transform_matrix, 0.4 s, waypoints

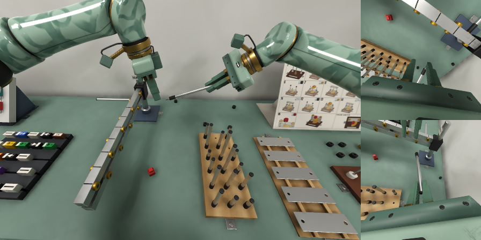R 630 48 206, -3 74 -67, 80 42 44, 9. L 542 207 202, 9 -18 -98, 86 50 -2, 28. Base. Head 17 43. Camera 214 24 429, 70 22 -68, 29 -96 0
right matrix: -0.603 0.797 -0.025 0.630 0.522 0.418 0.743 0.048 0.603 0.435 -0.668 0.206; gripper: 0.009
left matrix: -0.496 0.864 0.089 0.542 0.844 0.504 -0.183 0.207 -0.203 -0.016 -0.979 0.202; gripper: 0.028
base: 0.000 0.000 0.000
head: 0.299 0.750

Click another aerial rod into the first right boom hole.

right matrix: -0.557 0.831 -0.010 0.646 0.359 0.251 0.899 0.129 0.749 0.497 -0.438 0.153; gripper: 0.000
left matrix: -0.528 0.845 0.078 0.538 0.831 0.534 -0.158 0.189 -0.176 -0.018 -0.984 0.204
